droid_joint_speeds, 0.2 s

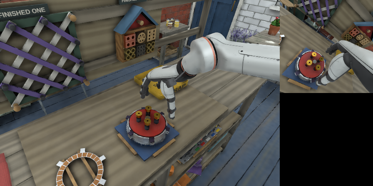R joints 1 -12 115 -12 46 -12, 567 16 168, 0 0 -100, 100 -2 0, 131, tips 21 -8 177, 34 142 178, 9 146 178, -14 57 94, -30 55 85. Torso joints 403. Base. Camera 238 390 614, 59 -51 -63, -63 -77 3

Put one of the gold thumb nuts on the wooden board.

[-0.27, 0.08, -0.08, -0.89, 0.12, 1.39, 0.21, 0.000, 0.023, -0.003, -0.001, -0.036, 0.001, 0.000, -0.035, 0.000, 0.000, 0.000, 0.000, 0.000, 0.000, 0.000, 0.000, 0.000, 0.000, 0.00]
